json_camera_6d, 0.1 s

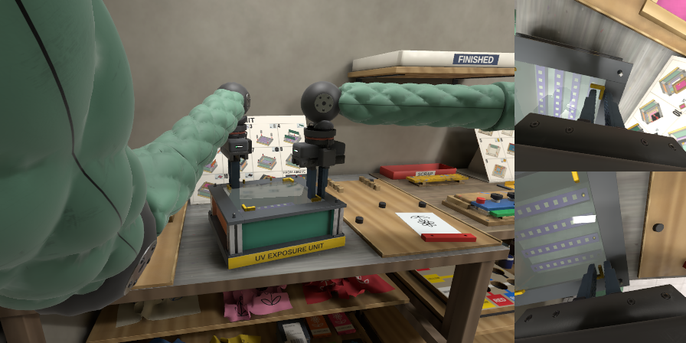R 139 52 659, 1 96 28, 94 -10 31, 15. L -61 29 736, 0 96 28, -32 -27 91, 16. Base. Camera 353, 0 -96 -28
{"right": {"position": [0.139, 0.052, 0.659], "rotation": [-0.329, -0.259, 0.908, 0.944, -0.095, 0.315], "gripper": 0.015}, "left": {"position": [-0.061, 0.029, 0.736], "rotation": [-0.947, 0.091, -0.309, -0.322, -0.269, 0.908], "gripper": 0.016}, "base": [0.000, 0.000, 0.000]}

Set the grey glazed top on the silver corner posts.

{"right": {"position": [0.138, 0.054, 0.659], "rotation": [-0.328, -0.265, 0.907, 0.945, -0.094, 0.314], "gripper": 0.020}, "left": {"position": [-0.062, 0.029, 0.736], "rotation": [-0.948, 0.090, -0.305, -0.319, -0.269, 0.909], "gripper": 0.018}, "base": [0.000, 0.000, 0.000]}
